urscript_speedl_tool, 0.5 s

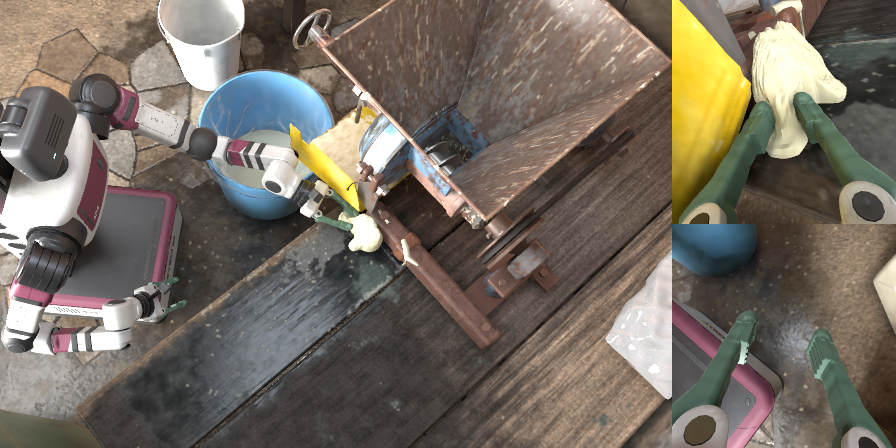R -279 1765 420, 53 73 43, 37 27 -89, 51. L 173 1539 566, 88 23 -41, -42 0 -91, 20. Camera 2141, 8 94 34, 100 -9 0

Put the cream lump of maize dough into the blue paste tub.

speedl(in_tool([-0.002, 0.001, -0.002, 0.00, 0.00, 0.00]), a=5) # right
rq_move(126) # right
speedl(in_tool([0.000, 0.006, 0.001, 0.00, 0.00, 0.00]), a=5) # left
rq_move(233) # left
